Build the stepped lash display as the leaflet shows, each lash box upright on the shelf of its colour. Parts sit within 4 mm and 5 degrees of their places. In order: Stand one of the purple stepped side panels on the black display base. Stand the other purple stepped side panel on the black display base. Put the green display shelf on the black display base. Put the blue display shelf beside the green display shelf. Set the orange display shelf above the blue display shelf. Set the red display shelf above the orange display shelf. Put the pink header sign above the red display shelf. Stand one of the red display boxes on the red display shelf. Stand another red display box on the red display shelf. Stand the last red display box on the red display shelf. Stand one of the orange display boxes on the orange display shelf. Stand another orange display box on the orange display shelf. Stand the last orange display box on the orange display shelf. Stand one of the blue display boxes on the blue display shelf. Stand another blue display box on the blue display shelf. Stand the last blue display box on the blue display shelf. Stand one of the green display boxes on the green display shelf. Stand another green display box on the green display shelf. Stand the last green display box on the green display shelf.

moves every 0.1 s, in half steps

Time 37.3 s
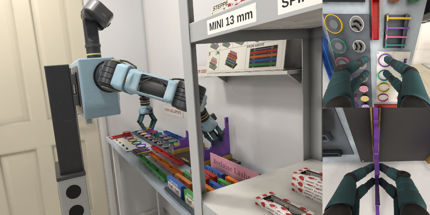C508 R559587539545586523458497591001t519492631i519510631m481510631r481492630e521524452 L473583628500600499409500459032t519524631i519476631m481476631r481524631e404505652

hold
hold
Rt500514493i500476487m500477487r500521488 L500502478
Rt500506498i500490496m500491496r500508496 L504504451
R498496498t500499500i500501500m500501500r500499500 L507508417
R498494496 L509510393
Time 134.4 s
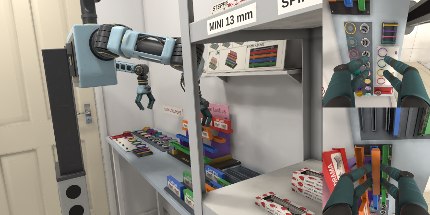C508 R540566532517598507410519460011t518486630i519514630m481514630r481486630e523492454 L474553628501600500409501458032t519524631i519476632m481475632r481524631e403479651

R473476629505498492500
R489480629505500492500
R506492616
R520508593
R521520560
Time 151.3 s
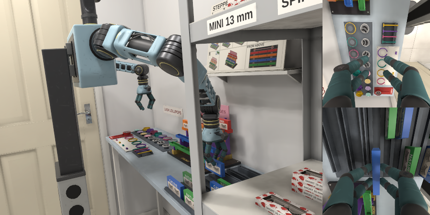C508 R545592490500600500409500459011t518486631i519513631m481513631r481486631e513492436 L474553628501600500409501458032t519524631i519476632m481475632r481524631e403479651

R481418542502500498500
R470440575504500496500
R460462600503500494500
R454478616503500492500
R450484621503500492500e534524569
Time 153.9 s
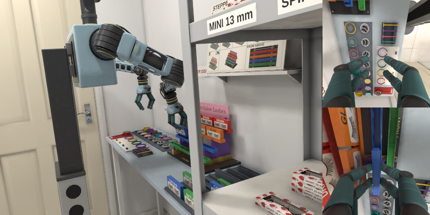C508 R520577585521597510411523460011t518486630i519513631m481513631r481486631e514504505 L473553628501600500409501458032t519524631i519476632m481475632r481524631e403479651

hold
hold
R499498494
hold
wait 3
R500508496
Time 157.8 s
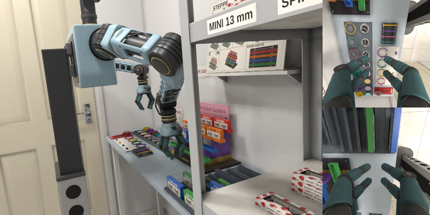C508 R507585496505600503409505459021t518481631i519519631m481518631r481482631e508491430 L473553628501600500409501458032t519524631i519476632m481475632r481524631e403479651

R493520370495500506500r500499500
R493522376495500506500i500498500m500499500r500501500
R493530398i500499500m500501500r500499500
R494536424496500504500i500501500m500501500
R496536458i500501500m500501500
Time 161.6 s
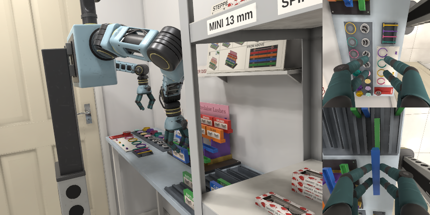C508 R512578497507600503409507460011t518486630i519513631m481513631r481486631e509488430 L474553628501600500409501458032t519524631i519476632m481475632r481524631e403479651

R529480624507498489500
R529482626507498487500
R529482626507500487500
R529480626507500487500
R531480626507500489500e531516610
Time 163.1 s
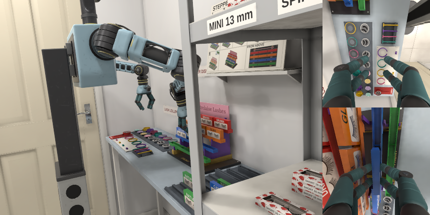C508 R532577559522597510411524460011t518486630i519513631m481513631r481486631e523500480 L473553628501600500409501458032t519524631i519476632m481475632r481524631e403478651

hold
hold
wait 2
R499498494
hold
R499498494
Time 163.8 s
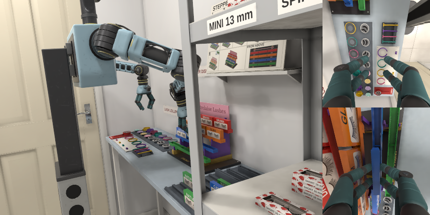C508 R532577558522597510411524460011t518486630i519513631m481513631r481486631e523500480 L473553628501600500409501458032t519524631i519476632m481475632r481524631e403478651

hold
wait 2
R498508496
R498516496502502500500
R498522498
R500522498
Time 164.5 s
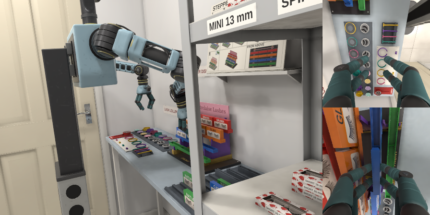C508 R532579558522597510411524461011t518486630i519513631m481513631r481486631e523501480 L473553628501600500409501458032t519524631i519476632m481475632r481524631e403478651

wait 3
R498500498
hold
Rt500506498i500489495m500489495r500513495
R500498496t500502500i500496499m500496499r500504499
R500496496t500499500i500501500m500501500r500499500
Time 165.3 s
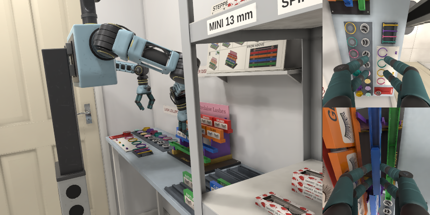C508 R532581558522597510411524461012t518485630i519513631m481514631r481486631e522502480 L473553628501600500409501458032t519524631i519476632m481475632r481524631e403478651

Rt500497500i500503500m500503500r500497500
R498492498t500496500i500504500m500504500r500496500
R498478496
R493462491t500499500i500504500m500504500r500496500
R473458468t500499500
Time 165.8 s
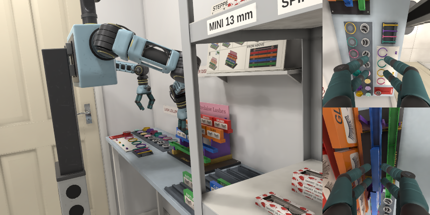C508 R532578558522597511411524461020t518481631i519518631m481518631r481482631e523501479 L473553628501600500409501458032t519524631i519476632m481475632r481524631e403478651

R455468440m500501500r500499500
R462488405498500504500e505480419
R484504381497500506500e497480400
R509514367495500508500e490476388
R522520362495500508500i500498499m500498499r500502499e480476385
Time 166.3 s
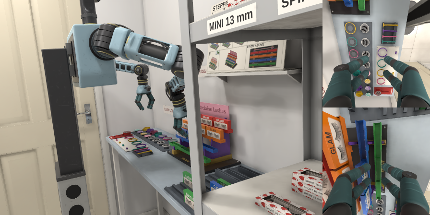C508 R526575539520598510411522461023t518480631i519520631m481520631r481480631e523497461 L473553628501600500409501458032t519524631i519476632m481475632r481524631e403478651

R526520361495500510500i500499500m500499500r500501500e472472388
R526520363495500510500e465470395
R526520363495500508500t500503499i500495498m500494498r500506498e460468403
R527522365495500508500t500499500i500500501m500499500r500501500
R527522365495500508500t500503500i500495499m500495499r500505499
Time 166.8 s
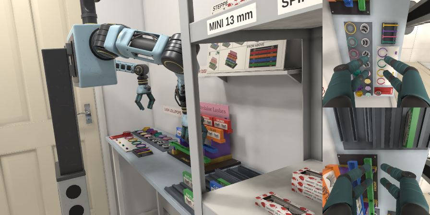C508 R532579510513599507409514460019t518482630i519517630m481516630r481484630e515490438 L474553628501600500409501458032t519524631i519476632m481475632r481524631e403478651

R527520365495500508500t500499501i500502501m500502501r500498501
R527520365495500508500t500503500i500496499m500496499r500504499
R527520365495500508500t500499500i500501500m500501500r500499500
R527520365495500508500t500501500m500501500r500499500
R527520365495500508500i500501500m500501500r500499500
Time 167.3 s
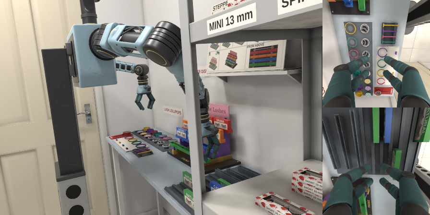C508 R537584480506600503409507460018t518482631i519516630m481515630r481485630e504484424 L474553628501600500409501458032t519524631i519476632m481475632r481524631e403478651

R527520367495500506500t500504499i500495499m500496499r500505499
R525524373495500506500t501500500i500501500m500501500r500499500
R521530394497500506500t500503499i500495499m500495499r500505499
R515536420496500504500t500499501i500502501m500502501r500497501
R508536453m500502501
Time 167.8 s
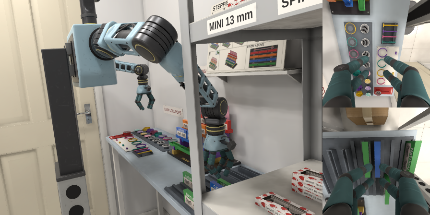C508 R542590455500600501409501460013t519485630i519514630m481513630r481487630e499482420 L474553627501600500409501458032t519524631i519476632m481475632r481524631e403478651

R502530480
R499518494
hold
R498502500
hold
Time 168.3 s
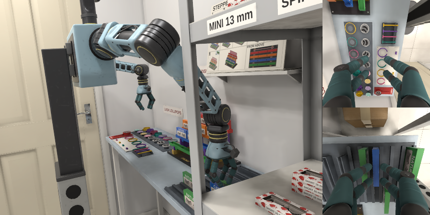C508 R543595452500600500409500459016t519483631i519516631m481516631r481484631e500483421 L474553628501600500409501458032t519524631i519476632m481475632r481524631e403478651

hold
hold
hold
R498498504
hold
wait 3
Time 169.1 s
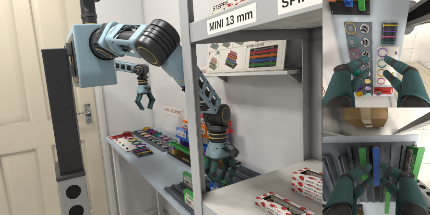C508 R543595453500600500409500459016t519483631i519516631m481516631r481484631e501484421 L474553627501600500409501458032t519524631i519476632m481475632r481524631e403478651

R498516500
R498532500
R498538500
R496532500t500506500i500495500m500496500r500504500
R498520500
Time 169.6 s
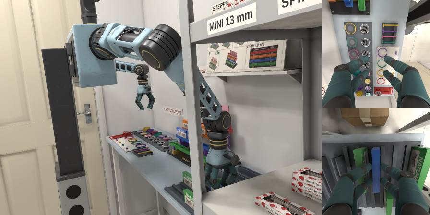C508 R543601453500600500409500459014t519485632i519515631m481515631r481485631e503487424 L474553628501600500409501458032t519524631i519476632m481475632r481524631e403478651

Rt500503500i500498500m500498500r500505500e511502509
R498506498t500503498i500495498m500496498r500503499
R498500498t500507496i500489495m500489495r500509496
R498482498t500511495i500483492m500484493r500515493
R498456500i500483492m500484493r500515493
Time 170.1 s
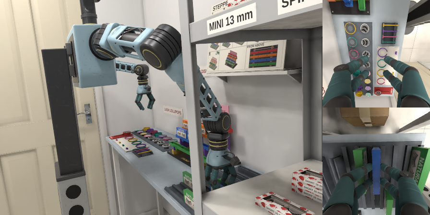C508 R543600453500600500409500459011t519487631i519514631m481514630r481487631e504486424 L474553628501600500409501458032t519524631i519476632m481475632r481524631e403479651

R498428500t500511496
R496410504i500484493
R494408523502500498500m500485494
R492418549502500496500
R491440583503500494500
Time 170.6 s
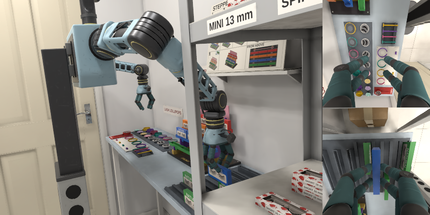C508 R542583458502600500409502460011t519487631i519514631m481514630r481487630e497479418 L473553627501600500409501458032t519524631i519476632m481475632r481524631e403479651

R489458611505500492500
R487472628507500489500
R487478632507500489500
R485480632507500487500
R485478632507498487500
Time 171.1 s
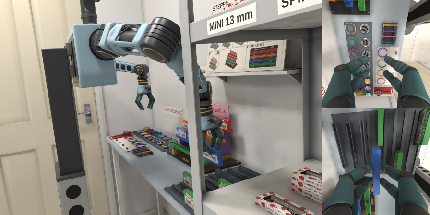C508 R541577485510599504409511460011t519487631i519514631m481514630r481487630e503482423 L474553628501600500409501458032t519524631i519476632m481475632r481524631e403479651

R483478630507498487500e555522560
R485478630507500487500
R487478632507500487500
R491480631505500490500
R501484628505500492500
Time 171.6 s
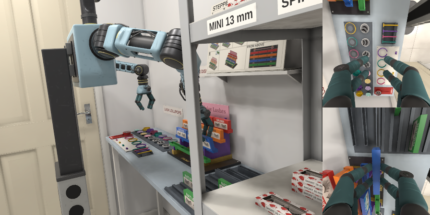C508 R539572514519598508411521460011t519487631i519514631m481514630r481487630e515488438 L474553628501600500409501458032t519524631i519476632m481475632r481524631e403478651

R512490621503500494500
R523504600
R524518574
R518526541502500498500
R510526517
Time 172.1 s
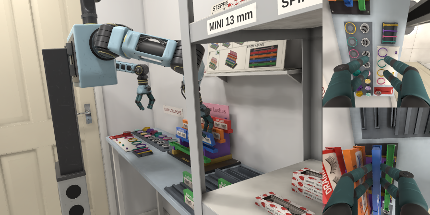C508 R544575532521597509411523460011t519487631i519514631m481514630r481487630e523494455 L474553628501600500409501458032t519524631i519476632m481475632r481524631e403478651

R502518502
hold
hold
hold
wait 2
R500498496
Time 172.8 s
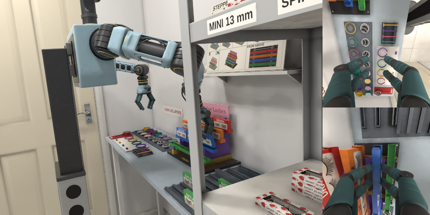C508 R544577532522597509411524460011t519487631i519514631m481514630r481487630e522495456 L474553628501600500409501458032t519524631i519476632m481475632r481524631e403478651

hold
hold
hold
R498508498500498500500e502496504
R500516498
R500522498502498500500
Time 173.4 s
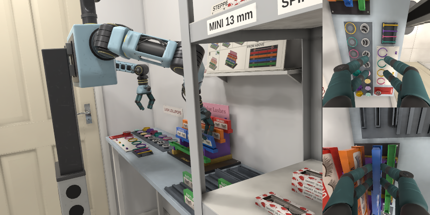C508 R544578532522597510412524460011t519487631i519514631m481514630r481487630e523494457 L473553628501600500409501458032t519524631i519476632m481475632r481524631e403478651

R498522498
hold
R498506498
hold
hold
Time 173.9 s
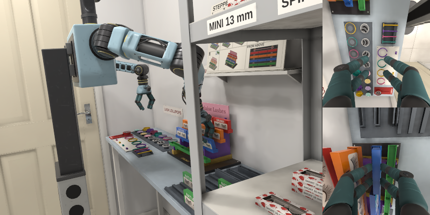C508 R544581532522597510412524460011t519487631i519514631m481514630r481487630e522496457 L473553628501600500409501458032t519524631i519476632m481475632r481524631e403478651

hold
Rt500505498i500492497m500492497r500508497
R498496498t500499500i500499500m500500499r500501500
Rt500498500i500502500m500502500r500498500
R500492498t500496500i500504500m500504500r500496500
R498478498t500495500i500505500m500505500r500494500
R493462493t500495500i500505500m500505500
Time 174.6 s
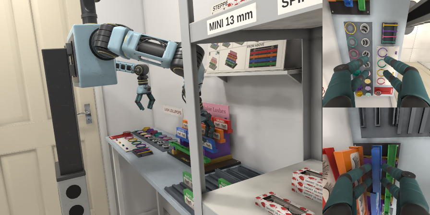C508 R544579532522597511412524460021t519482631i519518631m481519630r481482631e522495456 L474553628501600500409501458032t519524631i519476632m481475632r481524631e403478651

R469460471500500502500i500503500m500503500
R447470444498500502500t500499500i500501500m500501501r500499500
R439494415497500506500
R443514392495500510500i500499500r500501500
R452532380493500515500t500504499i500493498m500495498r500506498
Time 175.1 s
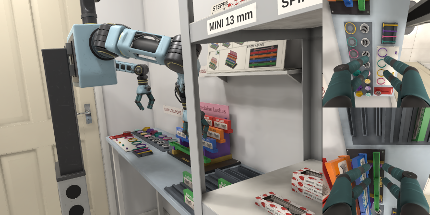C508 R534576517518598509411520459024t519480631i519520631m481521631r481480631e518491444 L473553628501600500409501458032t519524631i519476632m481475632r481524631e403478651

R457538375491500517500t500501500i500499500m500498500r500501500
R459542375492500519500t500503499i500495498m500494498r500505498
R461542377491502517500t500499500i500500501m500500501r500499500
R464542379491502517500t500500501i500502501r500499501
R464544385491500517500t500499501m500502501
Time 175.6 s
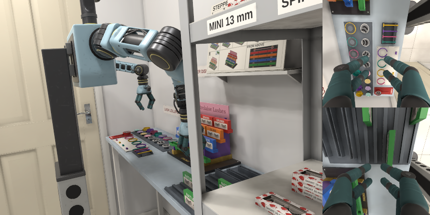C508 R525585491506600503409506459020t519481631i519517631m481518631r481482630e508487428 L474553628501600500409501458032t519524631i519476632m481475632r481524631e403478651

R472546404493500513500
R478548430493500511500i500501500
R487542461
R494534482
R497520494
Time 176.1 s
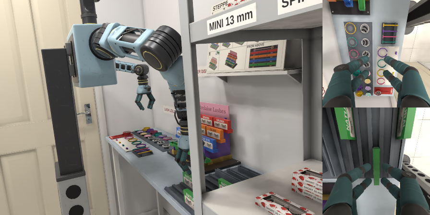C508 R521594479499600500409499459021t519481631i519519631m481518631r481482631e504487425 L474553628501600500409501458032t519524631i519476632m481475632r481524631e403478651

hold
hold
hold
R496510500e509502507
R496520500e513506513
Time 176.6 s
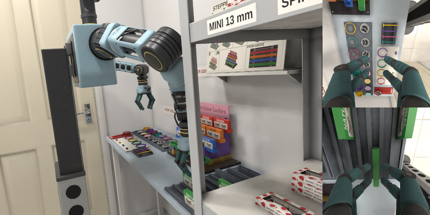C508 R521595479500600500409500459021t519481631i519519631m481518631r481482631e504488425 L473553627501600500409501458032t519524631i519476632m481475632r481524631e403478651

R498530500
R498530500
R498526500
R498520498t500505500i500495500m500495500r500505500
R498512500
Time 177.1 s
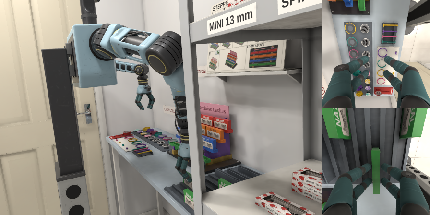C508 R521601479499600500409499459017t519483631i519517631m481516631r481483631e507490428 L474553628501600500409501458032t519524631i519476632m481475632r481524631e403479651

R498506498t500505500i500495500m500495500r500505500
Rt500503500i500495500m500499500
R498500498t500504499i500494498m500494498r500506498
R498480500t500508497i500488495m500488495r500512495
R498456500t500511495i500484492m500482492r500517492
R500428500m500483493
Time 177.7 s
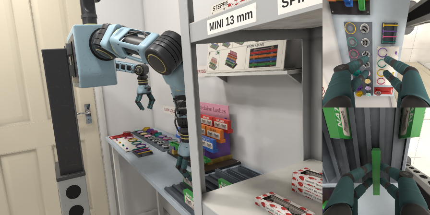C508 R521599479500600500409500459011t519486631i519514631m481514631r481486631e506489427 L474553628501600500409501458032t519524631i519476632m481475632r481524631e403479651

R498414504i500485493m500484493
R492414523502500498500
R488424549502500496500
R481450584501500494500
R475474611503500494500
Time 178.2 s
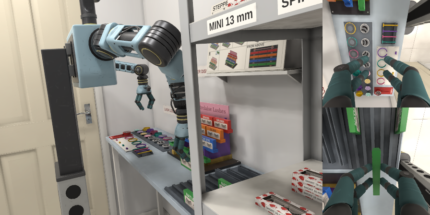C508 R520583484501600501409502459011t519487631i519514631m481514631r481487631e504485424 L473553627501600500409501458032t519524631i519476632m481475632r481524631e403479651

R473492627503500492500e563542577
R471496631505500492500e562544591
R471496631505500492500
R471496629505500492500
R469496629505498492500
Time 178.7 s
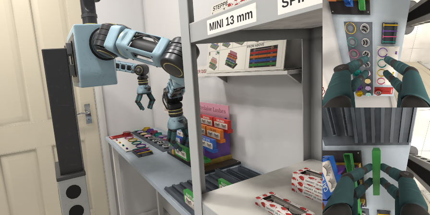C508 R515581511507600503409508459011t519487631i519514631m481514631r481487631e517494443 L474553628501600500409501458032t519524631i519476632m481475632r481524631e403478651

R469498629505498492500
R471496629505500492500e522540619
R471496629505500492500e514534621
R471496629507500489500e505530624
R471496627507500489500
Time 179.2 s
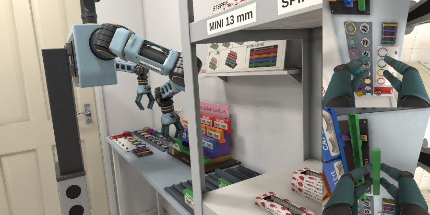C508 R509581543514599506410516459011t519487631i519514631m481514631r481487631e521503469 L474553628501600500409501458032t519524631i519476632m481475632r481524631e403478651

R473496627505500492500
R477496626505500492500
R491498625505500494500
R506502620505500494500
R520512599
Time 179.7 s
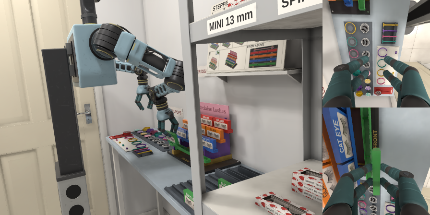C508 R506581571520598508411522460011t519487631i519514631m481514631r481487631e516508495 L473553628501600500409501458032t519524631i519476632m481475632r481524631e403478651

R526520572
R519526538
R511526513
R504518500
R502508496
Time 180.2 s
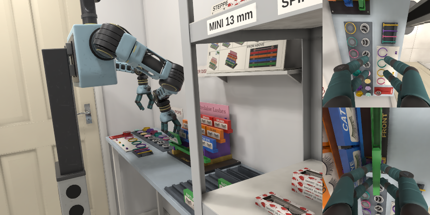C508 R510586581521597509411523460011t519487631i519514631m481514631r481487631e512509503 L473553628501600500409501458032t519524631i519476632m481475632r481524631e403478651

hold
hold
hold
R502508496502498500500
R502516496
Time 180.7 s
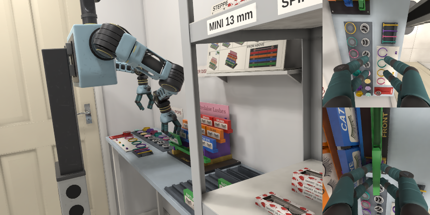C508 R510587580521597510412523460011t519487631i519514631m481514631r481487631e512509503 L473553628501600500409501458032t519524631i519476632m481475632r481524631e403478651

R502522496502498500500
R500520498
R500514498
hold
hold
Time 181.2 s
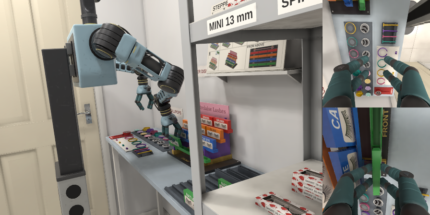C508 R510590580521597511412523459011t519487631i519514631m481514631r481487631e511511503 L473553628501600500409501458032t519524631i519476632m481475632r481524631e403478651

R500498496
hold
Rt500507497i500488495m500488495r500511495
Rt500502500i500496499m500496499r500504499
R500496498t500499500i500501500m500501500r500499500
Rt500497500i500503500m500503500r500497500
